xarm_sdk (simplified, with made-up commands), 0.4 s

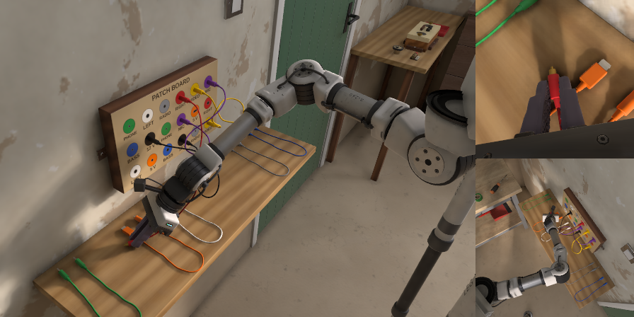R 847 212 856, 47 48 -74, 71 -71 0, 12. Base. Camera 417 737 1608, 26 -75 -61, -93 -36 5
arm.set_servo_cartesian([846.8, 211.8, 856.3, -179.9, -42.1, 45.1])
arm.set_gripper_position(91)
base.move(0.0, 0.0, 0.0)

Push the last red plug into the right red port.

arm.set_servo_cartesian([846.3, 211.2, 883.3, -179.9, -42.1, 45.1])
arm.set_gripper_position(0)
